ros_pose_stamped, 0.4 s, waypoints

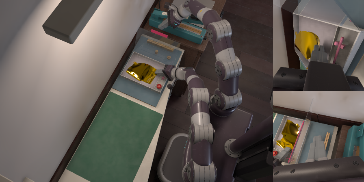R 521 -488 219, 57 26 -78, 41 -91 -1, 0. L 450 -302 38, 79 -4 -61, -60 6 -80, 2. Base. Camera 249 422 1419, 18 -37 -91, -91 -42 0
right_pose: {position: {x: 0.5214, y: -0.4880, z: 0.2186}, orientation: {x: -0.922, y: -0.195, z: -0.327, w: 0.073}}
right_gripper: {position: 0.0000}
left_pose: {position: {x: 0.4503, y: -0.3024, z: 0.0383}, orientation: {x: -0.608, y: 0.658, z: -0.318, w: 0.310}}
left_gripper: {position: 0.0018}
base: {forward: 0.0000, left: 0.0000, turn_left: 0.000}

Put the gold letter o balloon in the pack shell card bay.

right_pose: {position: {x: 0.5222, y: -0.4850, z: 0.2191}, orientation: {x: -0.923, y: -0.195, z: -0.324, w: 0.071}}
right_gripper: {position: 0.0300}
left_pose: {position: {x: 0.4428, y: -0.3020, z: 0.0476}, orientation: {x: -0.609, y: 0.656, z: -0.318, w: 0.313}}
left_gripper: {position: 0.0198}
base: {forward: 0.0000, left: -0.0001, turn_left: 0.000}
